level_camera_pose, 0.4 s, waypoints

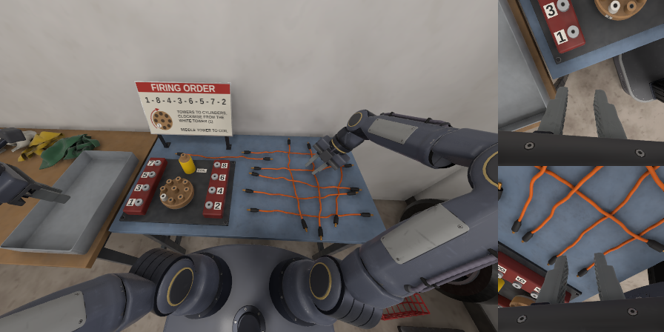R 241 510 380, -39 92 1, 59 26 -76, 28. L -487 382 196, 10 98 18, 88 0 -47, 28. Base. Head 3 53. Camera 701, 0 80 60, 100 0 0
R560627345461592501559526424028 L378596299510598518588500453028 B500500500 E500500

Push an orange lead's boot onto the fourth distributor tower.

R538641365440580504516517403028
